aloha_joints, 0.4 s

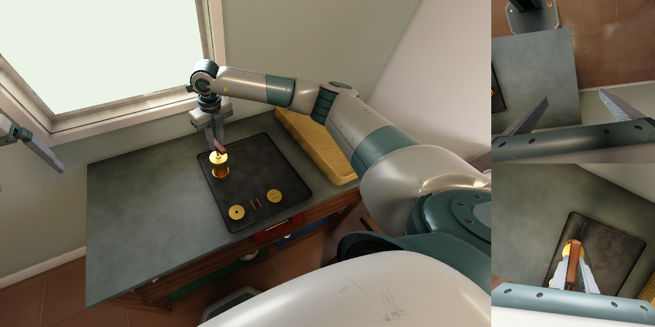R joints 69 31 -71 94 -107 98 46, 636 -165 180, 0 0 -100, 23 -97 0, 23. L joints 122 -18 139 94 56 56 128, 640 335 288, 0 0 -100, 0 100 0, 128. Torso joints 771. Base. Head -26 52. Camera 125 -34 729, 56 -27 -79, -44 -90 0
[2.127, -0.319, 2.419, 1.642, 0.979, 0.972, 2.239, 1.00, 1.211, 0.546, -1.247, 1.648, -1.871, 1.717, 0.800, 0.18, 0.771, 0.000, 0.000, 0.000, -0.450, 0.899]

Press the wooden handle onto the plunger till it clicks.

[2.127, -0.319, 2.419, 1.642, 0.979, 0.972, 2.239, 1.00, 1.191, 0.545, -1.257, 1.638, -1.892, 1.693, 0.792, 0.01, 0.771, 0.000, 0.000, 0.000, -0.450, 0.899]
